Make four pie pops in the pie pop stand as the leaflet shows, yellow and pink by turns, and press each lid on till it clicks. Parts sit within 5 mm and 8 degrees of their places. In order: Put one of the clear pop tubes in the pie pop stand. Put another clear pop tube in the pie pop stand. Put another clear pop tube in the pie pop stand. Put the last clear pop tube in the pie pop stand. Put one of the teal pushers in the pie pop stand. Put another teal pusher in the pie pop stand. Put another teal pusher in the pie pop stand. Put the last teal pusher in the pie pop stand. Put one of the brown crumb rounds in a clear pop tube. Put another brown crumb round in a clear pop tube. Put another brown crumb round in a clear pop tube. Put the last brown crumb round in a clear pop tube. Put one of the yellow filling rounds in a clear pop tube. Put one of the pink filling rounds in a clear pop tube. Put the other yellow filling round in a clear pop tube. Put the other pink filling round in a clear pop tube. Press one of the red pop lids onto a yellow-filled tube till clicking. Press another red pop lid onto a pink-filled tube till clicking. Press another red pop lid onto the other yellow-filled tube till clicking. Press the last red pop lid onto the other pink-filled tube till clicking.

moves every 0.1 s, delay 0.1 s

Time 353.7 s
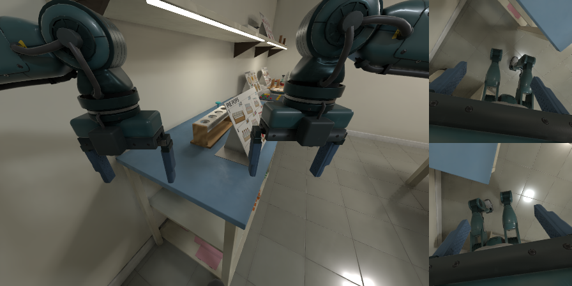C531 R532550299499600500600501500110e604507277 L464553297500600499600500500110e392511278 E500531

hold
B500499500
B500496500
B501492500
B502488500
B502483500
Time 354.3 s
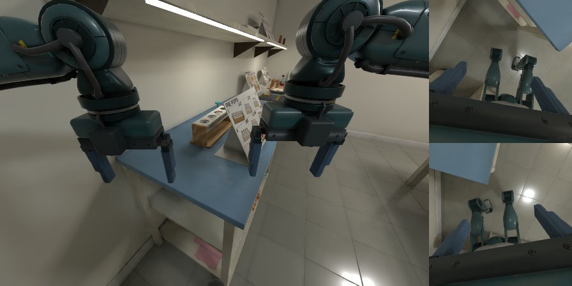C531 R532550299499600500600501500110e604507278 L464553297501600499600499500110e393511278 E500531

B503479500
B503476500
B503473500
B504470500
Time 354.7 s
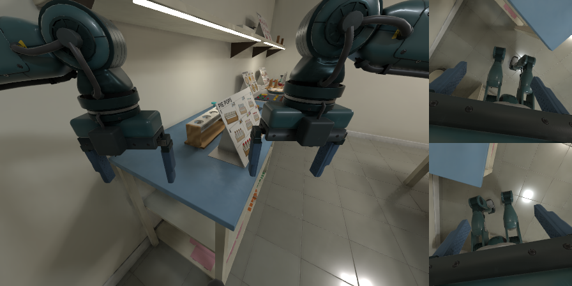C531 R532550299499600500600501500110e604507277 L464553297501600499600499500110e392511278 E500531

B504467500
B504465500
B504464500
B505462500
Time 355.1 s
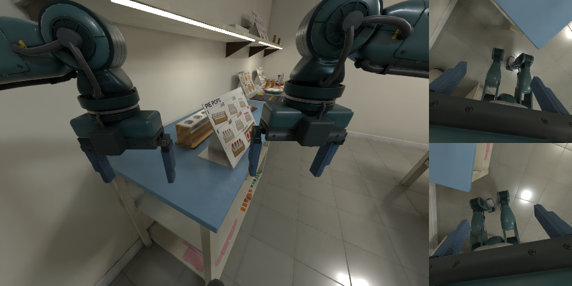C531 R532550299499600500600501500110e605507278 L464553297500600499600500500110e394511278 E500531

B505461500
B505460500
B505460500
B505460500
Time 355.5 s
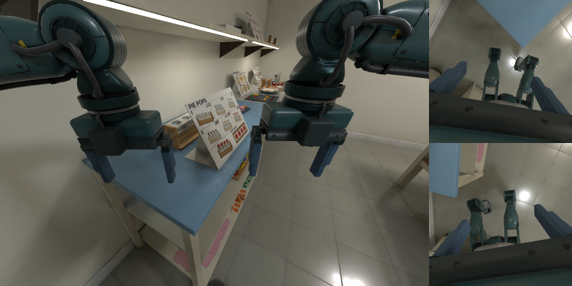C531 R532550299499600500600501500110e606507278 L464553297500600499600500500110e394511278 E500531

B505461500
B505462500
B505463500
B505465500
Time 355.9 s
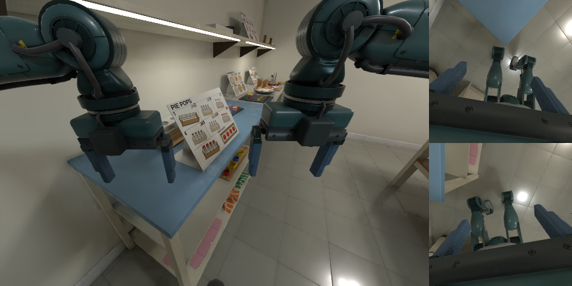C531 R532550299499600500600501500110e605507278 L464553297500600499600500500110e394511278 E500531

B504468500
B504471500
B503474500
B503477500
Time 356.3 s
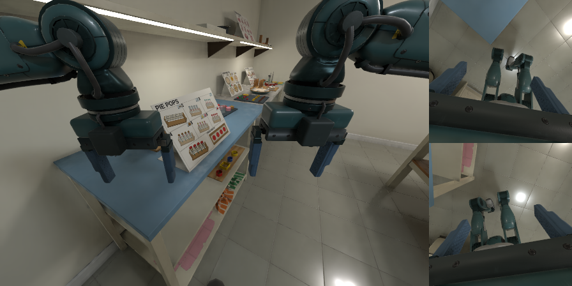C531 R532550299499600500600501500110e605507278 L464553297500600499600500500110e393511278 E500531

B502480500
B502484500
B501488500
B501493500
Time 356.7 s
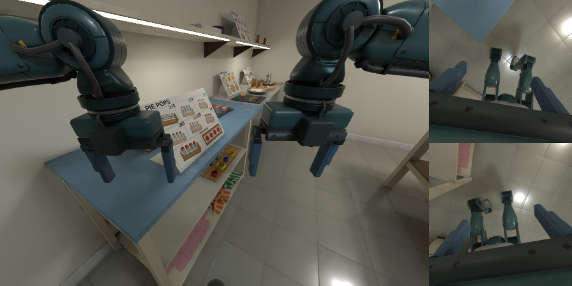C531 R532550299499600500600501500110e604507277 L464553297500600499600500500110e392511278 E500531

hold
B503498500
B508496500
B514492500
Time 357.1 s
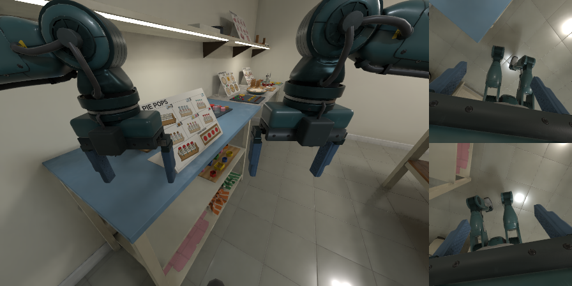C531 R532550299499600500600501500110e604508278 L464553297501600500600499500110e392511279 E500531

B520489500
B527485501
B533482501
B538479500
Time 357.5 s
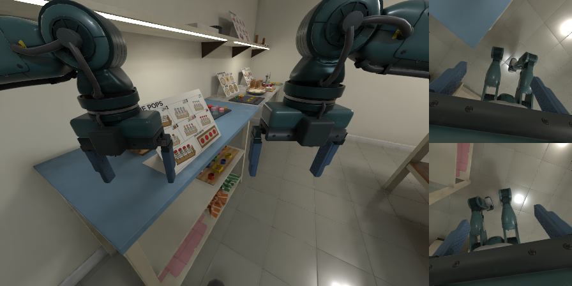C531 R532550299499600500600501500110e605507280 L464553297501600500600499500110e393511280 E500531

B542477500
B547475500
B551472500
B555470500
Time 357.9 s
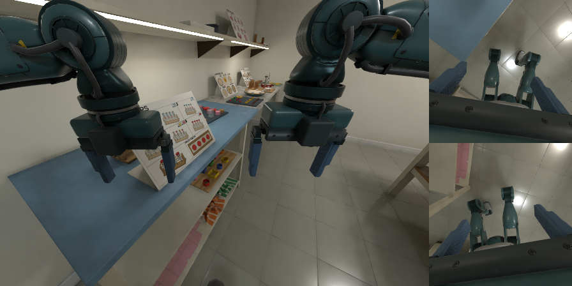C531 R532550299499600500600501500110e605507280 L464553297500600500600500500110e393511281 E500531

B559468500
B562467500
B564465500
B565464501
